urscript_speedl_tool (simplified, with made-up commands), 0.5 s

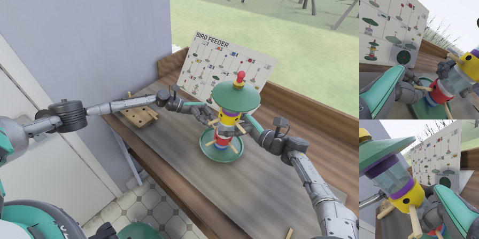R 147 464 386, -89 40 22, 24 0 97, 46, tips 16 14 124, 24 73 125, 7 77 125, -10 42 57, -22 41 52. L 116 524 445, 56 38 -74, -78 -6 -62, 0, tips 20 -38 125, 17 -59 125, 7 -44 73, -10 -40 66, -21 -39 60. Base. Camera 1538, -1 74 67, 100 1 0

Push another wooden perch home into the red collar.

right: speedl(in_tool([0.004, 0.007, 0.004, -0.01, 0.01, -0.01]), a=5)
right: rq_move(172)
right: set_thumb([0.000, 0.000, 0.000])
right: set_index([0.000, 0.003, 0.000])
right: set_middle([0.000, 0.000, 0.000])
right: set_ring([0.000, 0.000, 0.000])
right: set_little([0.000, 0.000, 0.000])
left: speedl(in_tool([0.011, 0.002, 0.033, 0.00, 0.00, 0.00]), a=5)
left: rq_move(254)
left: set_thumb([-0.006, -0.001, -0.001])
left: set_index([-0.001, -0.002, 0.001])
left: set_middle([0.000, 0.000, 0.000])
left: set_ring([0.000, 0.000, 0.000])
left: set_little([0.000, 0.000, 0.000])
set_base([0.000, 0.000, 0.000])
